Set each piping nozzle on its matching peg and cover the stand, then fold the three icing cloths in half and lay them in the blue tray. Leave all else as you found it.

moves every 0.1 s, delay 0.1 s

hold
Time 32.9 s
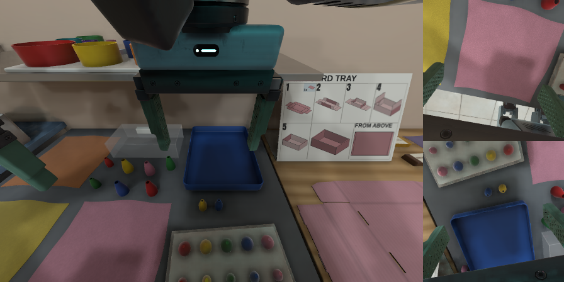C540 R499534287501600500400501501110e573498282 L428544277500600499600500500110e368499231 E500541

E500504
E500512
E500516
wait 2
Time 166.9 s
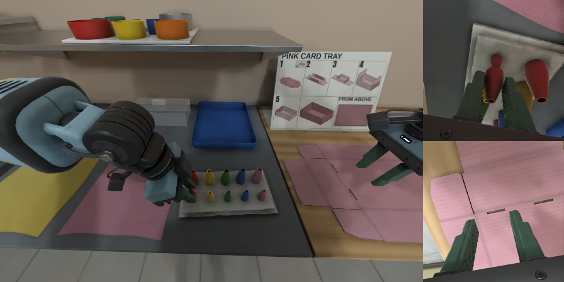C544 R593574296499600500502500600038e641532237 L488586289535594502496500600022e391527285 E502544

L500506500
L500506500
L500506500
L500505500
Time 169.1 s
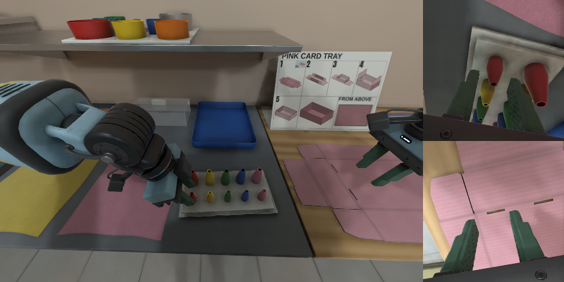C544 R593574296499600500502500600038e641532237 L487583289534594502496499600034e390524284 E502544

L495486504501492498500
L492493509501488497500
L489494514501487497500
L487495518501486497500
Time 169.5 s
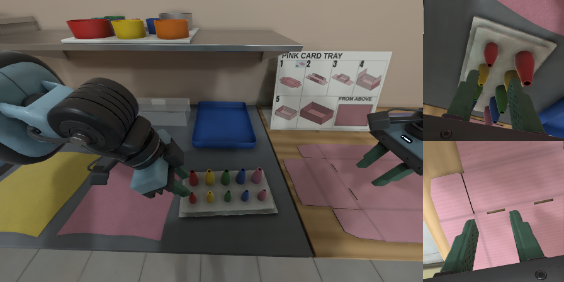C544 R593573296499600500502500600038e641532237 L484577292537593508482499598034e386522280 E502544

L486496522502486496500
L485497526502486496500
L483497529502486496500
L482497531502486497500e489501490
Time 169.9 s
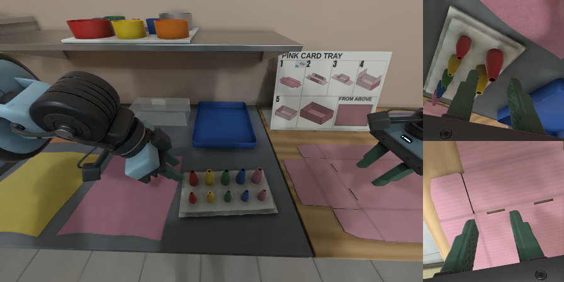C544 R593573296499600500502500600038e641532237 L478575302539590518462498592034e380525275 E502544

L482497532502486497500
L482497534502486496500
L482499534502486496500
L482498535502485496500
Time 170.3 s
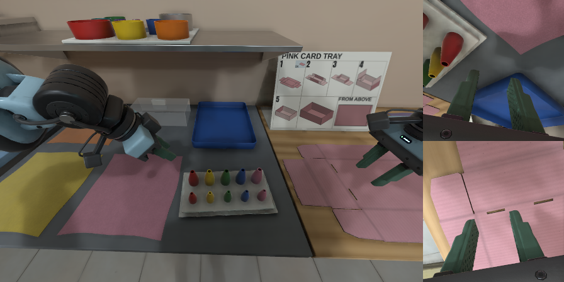C544 R593574296499600500502500600038e641532237 L470574317539587529443498582034e376527272 E502544

L483498533502486497500
L484499532502486497500e499500499
L484499532503486497500
L485499531504486498500
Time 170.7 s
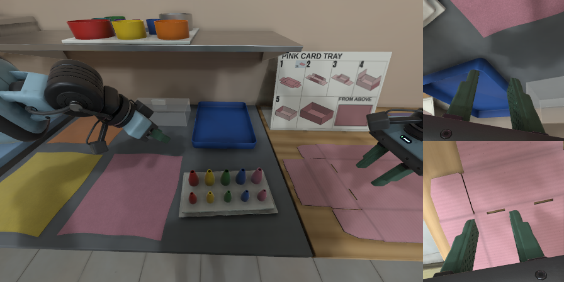C544 R593574296499600500502500600038e641532237 L463573332536584540426499567034e375528271 E502544

L485500531504486498500
L485499532504486498500
L485499533504486499500
L486500534504486499500e508499508
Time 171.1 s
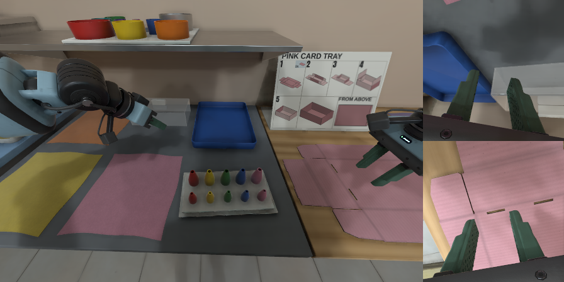C544 R593574296499600500502500600038e641532237 L456573346528581552413498550034e377529274 E502544

L486500534505486498500e509497508
L486499534505486498500e509501509
L486500534504486499500e511503511
L486501535504485499500e513502512
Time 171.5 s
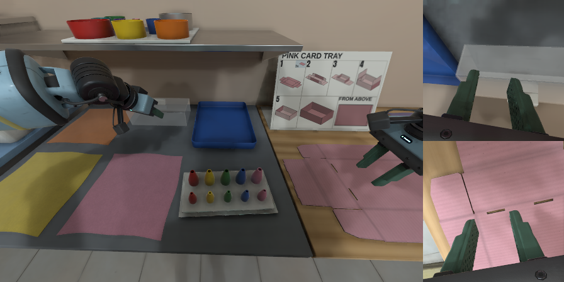C544 R593574296499600500502500600038e641532237 L450573362518577562405498530034e381529278 E502544

L486501536504486499500e515502513
L488500533504487499500e515501512
L490501528504489499500
L492500521503492499500
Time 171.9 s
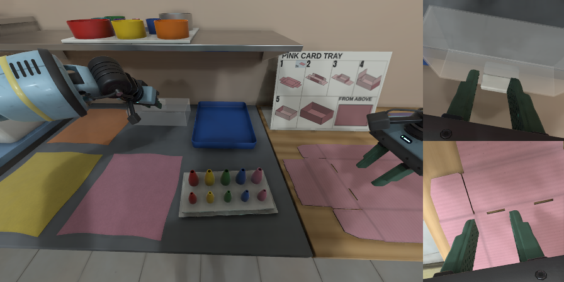C544 R593574296499600500502500600038e641532237 L445573376506573568400499510034e388530283 E502544

L494501515502494499500
L498500507
L500500502
hold
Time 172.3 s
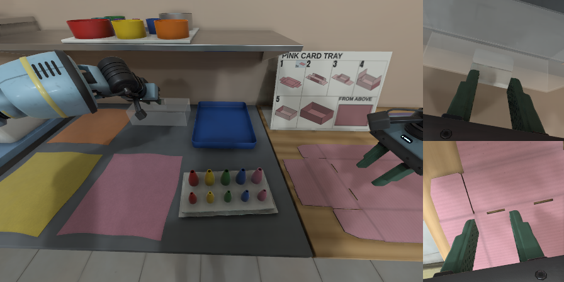C544 R593573296499600500502500600038e641532237 L443573382502571570400500503034e390530285 E502544

hold
L500500500500500500540
L500501501500501500540
L500501502501501500540
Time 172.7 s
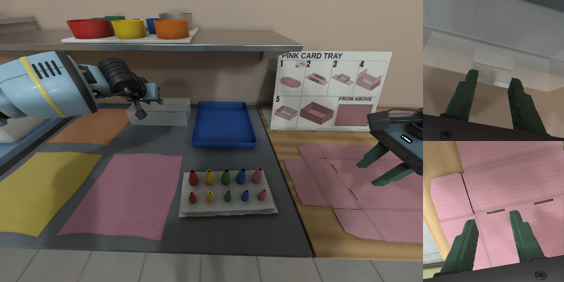C544 R593574296499600500502500600038e641532237 L443573382502571571400500504051e390530285 E502544

L500501503501500500527
L500502504500500500500
L500502505
L501503507
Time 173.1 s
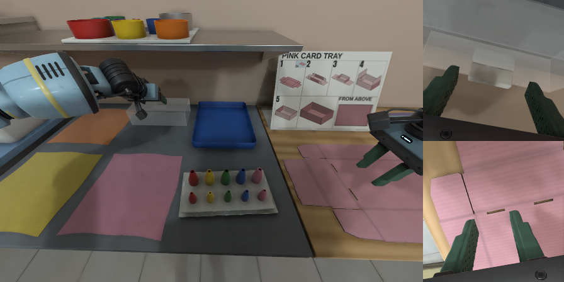C544 R593574296499600500502500600038e641532237 L443574384502571571400500504078e391531286 E502544

L501504509
L500505510
L500505511
L501504510
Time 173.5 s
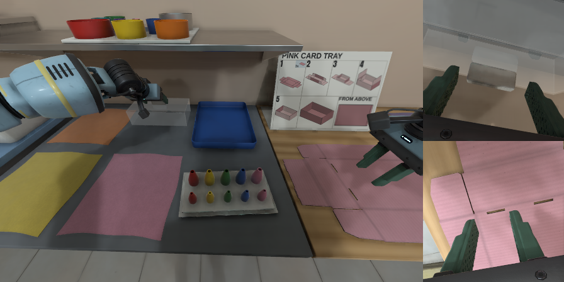C544 R593574296499600500502500600038e641532237 L443576388503571571400500504078e394533288 E502544

L500504509
L500503508
L500502505
L500501502
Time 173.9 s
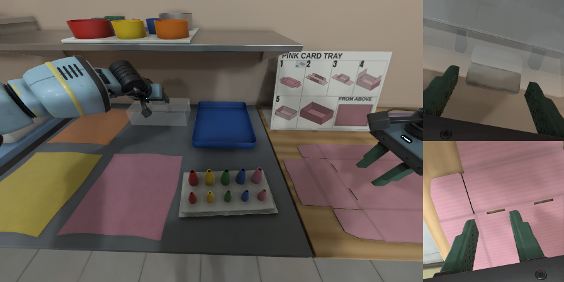C544 R593574296499600500502500600038e641532237 L443578392502571571400500504078e397534289 E502544

hold
hold
L500500500500500500460
L500500500500500500460
L500500500500500500460
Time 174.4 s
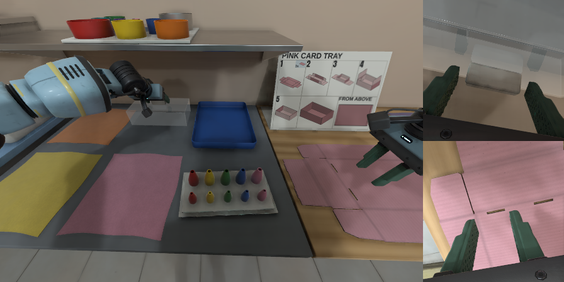C544 R593574296499600500502500600038e641532237 L443578392502571571400500504063e397534289 E502544

L500500500500500500460
L499500500500500500490
L499500500500500500490
L500500500500500500490
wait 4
L500498499
L500496498
L500494496
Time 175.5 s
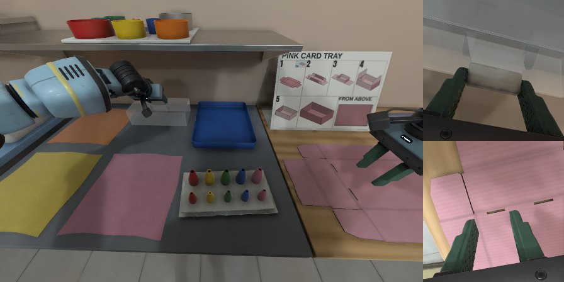C544 R593574296499600500502500600038e641532237 L443577391502571571400500504059e396534289 E502544

L500494494
L499495493
L500495491
L500496490
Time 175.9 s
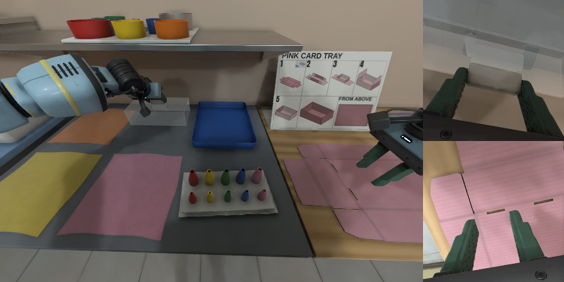C544 R593574296499600500502500600038e641532237 L443575389502571571400500504059e394532288 E502544

L500497489
L500498488e493496495
L500498489e494496496
L500499492e495497496
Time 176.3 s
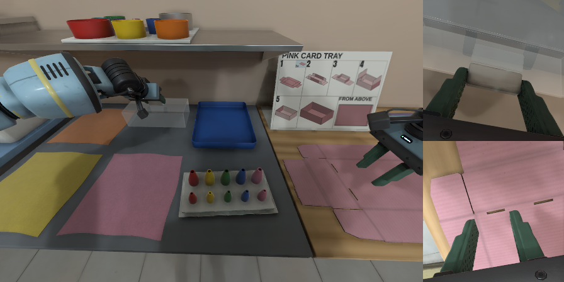C544 R593573296499600500502500600038e641532237 L443574384502570571400500504059e391531285 E502544

L500499495
L500500497
hold
hold
